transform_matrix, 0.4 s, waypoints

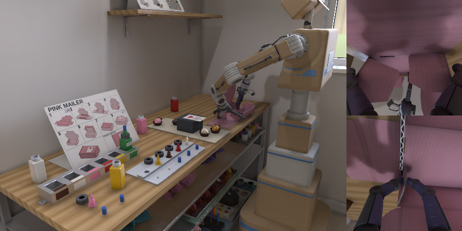R 422 -87 44, 26 1 -96, -6 100 0, 0, tips 0 -8 145, 0 6 146. L 394 111 23, 0 -71 -70, 100 0 0, 126, tips 0 102 127, 0 -105 126. Base. Camera -286 1677 578, 56 -77 -31, -81 -58 -1
right matrix: -0.963 -0.056 0.262 0.422 -0.055 0.998 0.013 -0.087 -0.263 -0.002 -0.965 0.044; gripper: 0.000; thumb: 0.000 -0.008 0.145; index: 0.000 0.006 0.146
left matrix: 0.004 1.000 -0.002 0.394 0.703 -0.005 -0.711 0.111 -0.711 0.001 -0.703 0.023; gripper: 0.126; thumb: 0.000 0.102 0.127; index: 0.000 -0.105 0.126
base: 0.000 0.000 0.000

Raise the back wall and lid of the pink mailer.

right matrix: -0.965 -0.060 0.256 0.421 -0.058 0.998 0.014 -0.087 -0.256 -0.001 -0.967 0.041; thumb: 0.000 0.012 0.134; index: 0.000 -0.022 0.129
left matrix: -0.003 1.000 0.004 0.396 0.704 0.005 -0.710 0.111 -0.710 0.001 -0.704 0.026; thumb: 0.000 0.090 0.137; index: 0.000 -0.096 0.133
